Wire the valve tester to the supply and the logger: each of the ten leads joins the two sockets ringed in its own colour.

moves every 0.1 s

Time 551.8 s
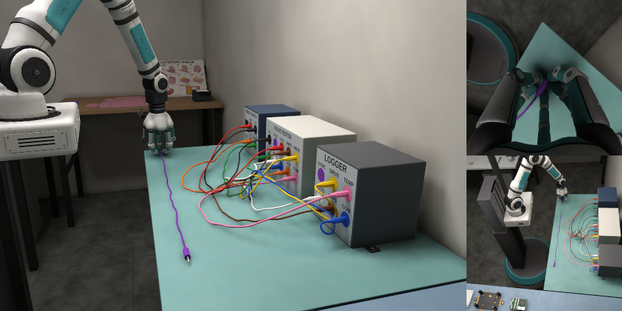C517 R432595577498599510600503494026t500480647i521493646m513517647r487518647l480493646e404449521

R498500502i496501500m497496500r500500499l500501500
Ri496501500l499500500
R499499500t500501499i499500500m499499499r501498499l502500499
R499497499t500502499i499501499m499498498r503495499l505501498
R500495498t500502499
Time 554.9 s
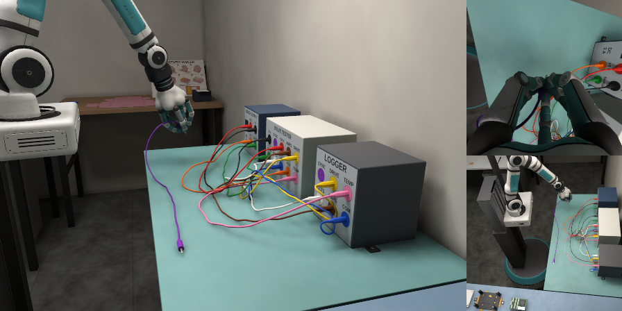C517 R458567551529591530580494440006t500490644i508497641m506508642r495512644l488493644e394431490

R531488472511520492500
R532490471511520492500
R535492470511520491500t501517488r506474483
R537494469512520491500t501517488
R538497469512520490500t501517488i481507485l522516481
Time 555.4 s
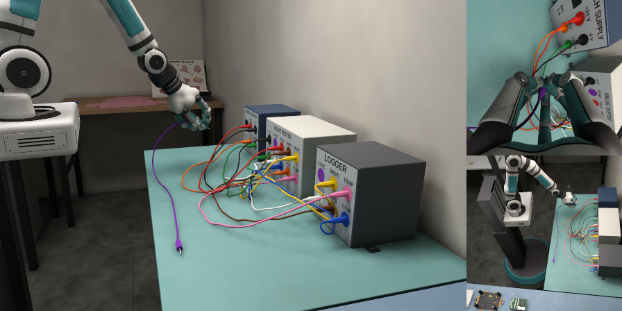C517 R477562537554577533551500414006t500490644i508497641m506507642r494512644l488493644e394430484

R539498470512519490500t501517488m490478481r506474482
R541501471512518489500t501517488r505474482
R543503472512517488500t501517488
R544506473513516488500t502517488
R545509475513514487500t502518488
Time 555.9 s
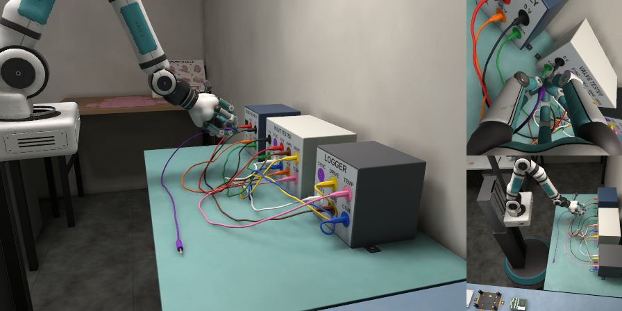C517 R501564522578556528524515404006t500490644i508497641m506507642r494512644l488494644e409435487

R543512479513512487500t502518488
R540513482512510487500t502518488
R531511487509507489500t502518487r504473482l522517481
R520507492506504492500t502518487m491477481
R510503496504502496500i480507485m485481482r514477480l525511480
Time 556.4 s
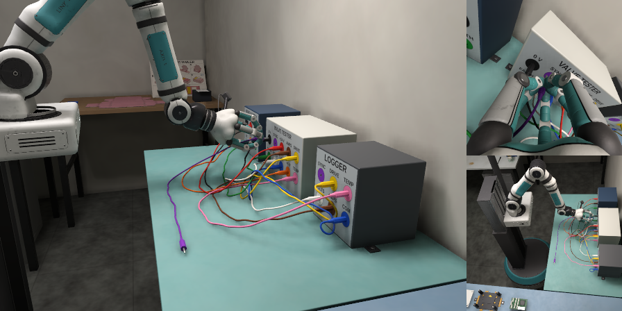C517 R518568515590536525515529405006t500490644i508497641m506507642r494512644l488494644e430449489

hold
R500500499500500499500
hold
hold
Rt500512493i488504492m490486489r508483488l517509488
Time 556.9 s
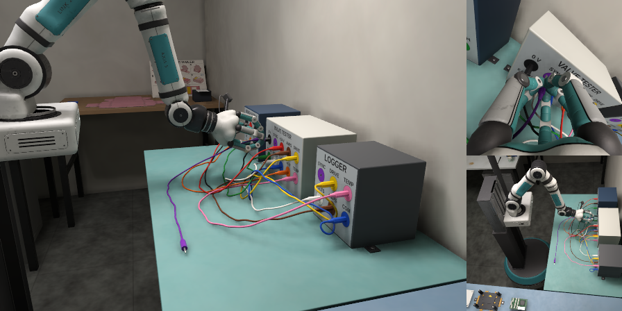C517 R519568515590535525515529405006t500490644i508497641m505508643r496512644l488493644e431450489

Rm490487489
hold
Rm490486489
R503500495500501501500
R507501491499501503500t500513491i486505490m489485488r509482487l518509487
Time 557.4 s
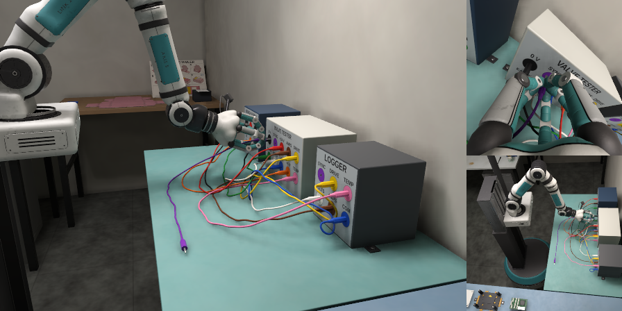C517 R520569514590537524514529405006t500490644i508497642m506508643r495512644l488493644e431450489

R508503492t500514491m489485487r509481486l519510486
R507504495m488484487r510481486l520510486
R504504498i485505490
R502503499
R502502498
